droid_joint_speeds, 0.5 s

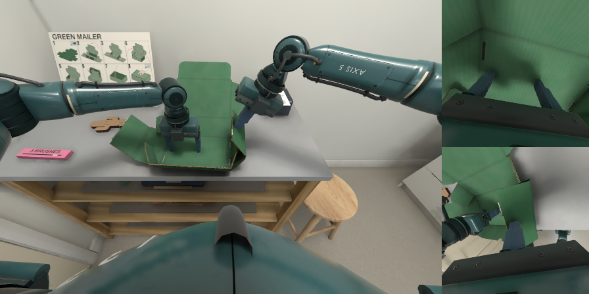R joints 94 32 -89 94 -75 70 -119, 482 -30 133, 2 43 -90, -1 -90 -43, 0. L joints 91 35 -102 93 90 -79 59, 486 149 15, 0 0 -100, 1 -100 0, 84. Torso joints 306. Base. Head 3 47. Camera 106 4 434, 68 4 -73, 5 -100 0

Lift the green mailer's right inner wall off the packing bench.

[0.22, -0.03, -0.04, -0.06, 0.02, 0.38, 0.07, 1.00, 0.00, 0.00, 0.00, 0.00, 0.00, 0.00, 0.00, 0.23, 0.000, 0.000, 0.000, 0.000, 0.00, 0.00]
